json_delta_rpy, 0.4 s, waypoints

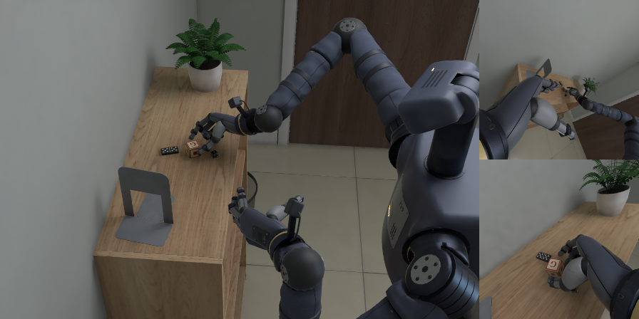R 606 -333 35, 69 35 -63, 46 -89 0, 33, tips 15 14 124, 15 80 125, 6 43 74, -10 40 66, -21 39 60. L 397 89 261, -19 -95 -23, -98 17 11, 96, tips 15 12 123, 21 -106 124, 4 -106 125, -13 -107 122, -28 -104 102. Camera 376 990 1150, 6 -75 -66, -100 -9 0

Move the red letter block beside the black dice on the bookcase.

{"right": {"position": {"x": 7.6, "y": 4.6, "z": -14.0}, "rotation": {"roll": 0.0, "pitch": 0.0, "yaw": 0.5}, "thumb": {"thumb_x": -0.7, "thumb_y": -0.8, "thumb_z": -0.5}, "index": {"index_x": 0.0, "index_y": -0.1, "index_z": 0.0}, "middle": {"middle_x": -0.2, "middle_y": 0.3, "middle_z": -0.7}, "ring": {"ring_x": 0.0, "ring_y": 0.2, "ring_z": 0.0}, "little": {"little_x": 0.2, "little_y": 0.0, "little_z": 0.0}}, "left": {"position": {"x": -1.0, "y": -0.4, "z": 0.5}, "rotation": {"roll": 0.0, "pitch": -0.1, "yaw": -0.1}}}
